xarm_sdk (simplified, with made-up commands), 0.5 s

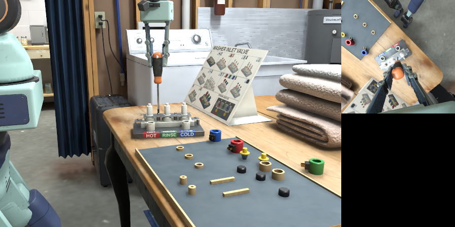R 448 313 1004, 1 2 -100, -87 49 0, 32. Camera 160 -765 1112, 28 93 -25, 96 -29 0
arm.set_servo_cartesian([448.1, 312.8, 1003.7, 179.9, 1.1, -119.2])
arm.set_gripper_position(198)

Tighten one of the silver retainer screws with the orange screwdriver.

arm.set_servo_cartesian([450.0, 309.7, 998.6, 179.5, -0.1, -172.4])
arm.set_gripper_position(1)
